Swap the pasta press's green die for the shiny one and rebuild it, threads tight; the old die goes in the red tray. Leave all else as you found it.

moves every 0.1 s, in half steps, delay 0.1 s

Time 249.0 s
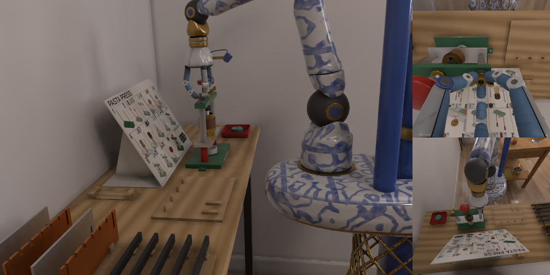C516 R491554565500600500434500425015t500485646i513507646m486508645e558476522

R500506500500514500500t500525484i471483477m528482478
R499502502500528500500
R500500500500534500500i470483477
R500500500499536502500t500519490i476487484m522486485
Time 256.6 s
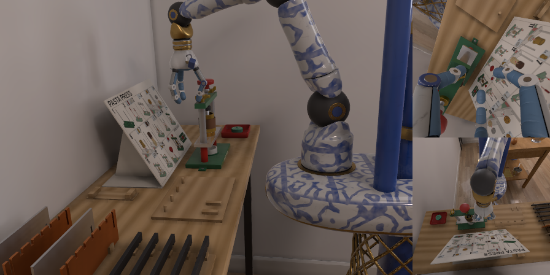C516 R479555563501600500402501520053t500461648i528516646m472516646e545480519

Rt500515496
Rt500516496
Rt500517496
Rt500518495
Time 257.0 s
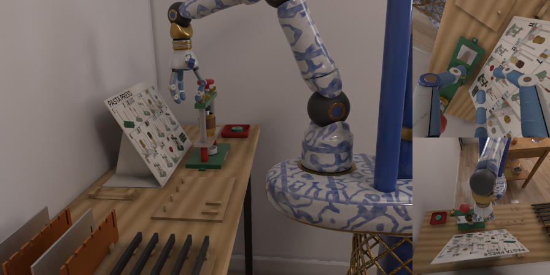C516 R479555563501600500402501521052t500462648i528516646m472516646e545480519

Rt500518495
Rt500519495
hold
Rt500520494
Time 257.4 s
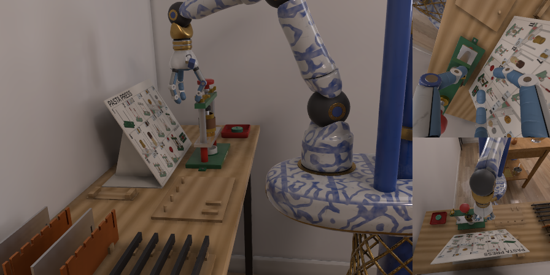C516 R479555563501600500402501521051t500464647i528516646m472516646e545480519

hold
hold
Rt500517494
Rt500517494
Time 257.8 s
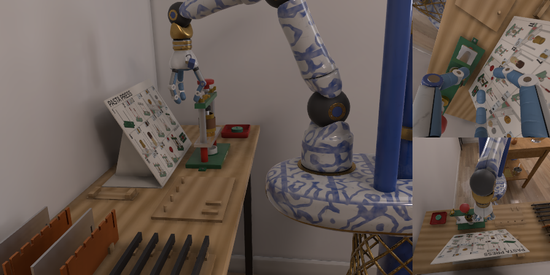C516 R479555563501600499402501521048t500468647i528516646m472516646e545480519

R495500506
R499498497
R506494489
R506478492t500508497
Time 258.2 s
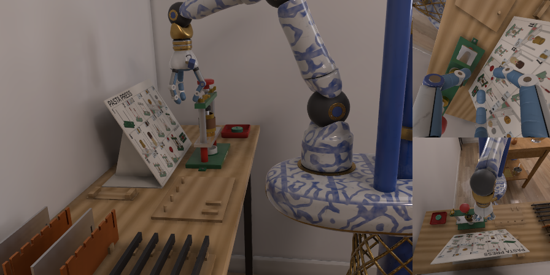C516 R479555562500600500402500521042t500476644i528516646m472516646e546480519

R505462494t500491503i501500500m499501500
R506454489t500484505i502501500m498501500
R512452481i500500501m500501500
R522456471t500488502i503502500m497502500
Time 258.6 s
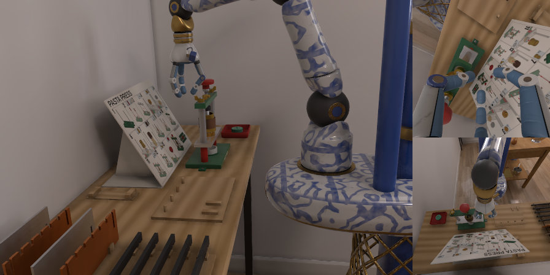C516 R480549561500600500402500520044t500476644i528517646m472516646e549478519

R528464463t500494501i502501500m498501500
R530470455t500493500i505502500m495502500
R531472453t500497500i502501500m498501500
R533474454t500495500i505502500m496503500
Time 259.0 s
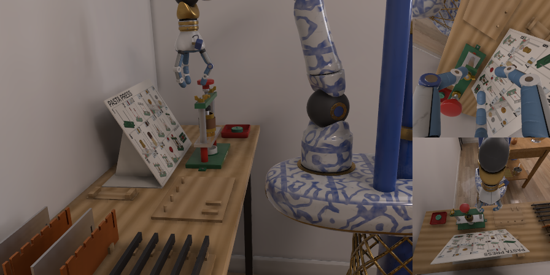C516 R485540553500600500402500520055t500465646i531518646m469518646e559476519

R532476456i503502500m498502500
R530480459t500495500i505503500m495503500
R525484466
R515490481
